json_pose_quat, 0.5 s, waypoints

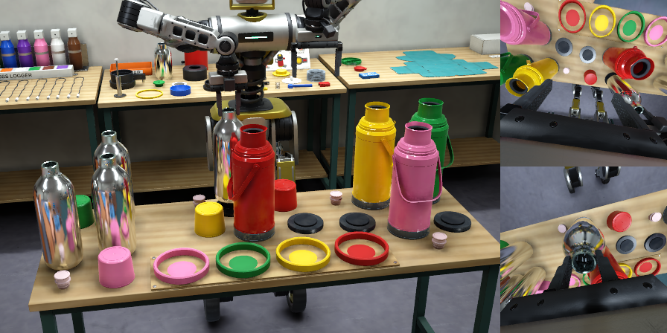R 363 -126 336, 0 0 -100, 0 100 0, 43. L 490 110 481, 0 0 -100, -8 -100 0, 110. Base. Camera 2176 -327 973, -90 13 -41, 15 99 -1
{"right": {"position": [0.363, -0.126, 0.336], "rotation": [0.000, -0.001, -1.000, 0.000], "gripper": 0.043}, "left": {"position": [0.490, 0.110, 0.481], "rotation": [0.001, -0.999, 0.040, 0.000], "gripper": 0.110}, "base": [0.000, 0.000, 0.000]}

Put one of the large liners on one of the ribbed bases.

{"right": {"position": [0.363, -0.127, 0.330], "rotation": [0.000, 0.000, -1.000, 0.000], "gripper": 0.033}}
